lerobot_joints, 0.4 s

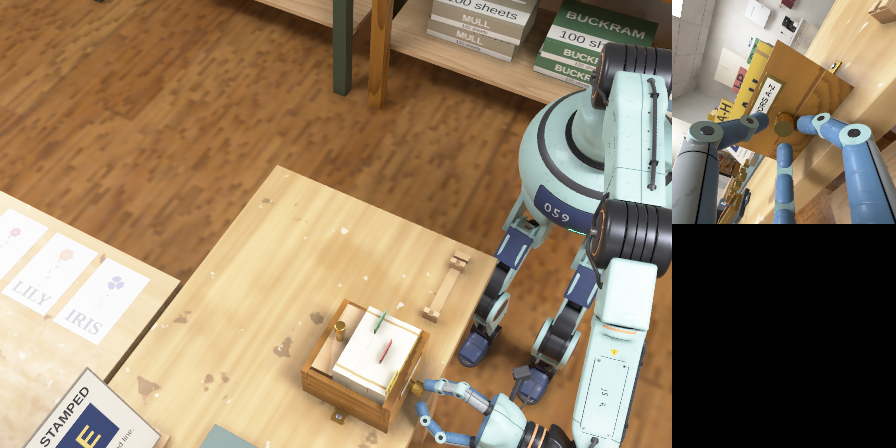R joints -21 72 58 -82 101 -41, 600 -9 51, 13 -99 0, 2 0 -100, 32, tips 0 -26 146, 18 14 145, -20 13 146. Torso joints 277. Base. Camera 1055 137 1143, -47 -34 -81, -58 81 0
{"j1.pos": -21.4, "j2.pos": 71.7, "j3.pos": 57.9, "j4.pos": -81.9, "j5.pos": 101.3, "j6.pos": -40.8, "grip.pos": 23, "thumb_x.pos": 0.0, "thumb_y.pos": -25.9, "thumb_z.pos": 145.9, "index_x.pos": 18.4, "index_y.pos": 13.5, "index_z.pos": 145.4, "middle_x.pos": -20.0, "middle_y.pos": 12.7, "middle_z.pos": 145.7, "t1.pos": 277.2, "forward.pos": 0.0, "left.pos": 0.0, "turn_left.pos": 0.0}

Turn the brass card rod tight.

{"j1.pos": -25.3, "j2.pos": 71.1, "j3.pos": 55.0, "j4.pos": -80.2, "j5.pos": 104.8, "j6.pos": -43.8, "grip.pos": 25, "thumb_x.pos": 0.0, "thumb_y.pos": -25.3, "thumb_z.pos": 146.9, "index_x.pos": 22.2, "index_y.pos": 13.0, "index_z.pos": 146.9, "middle_x.pos": -22.8, "middle_y.pos": 13.1, "middle_z.pos": 146.8, "t1.pos": 277.2, "forward.pos": 0.0, "left.pos": 0.0, "turn_left.pos": 0.0}
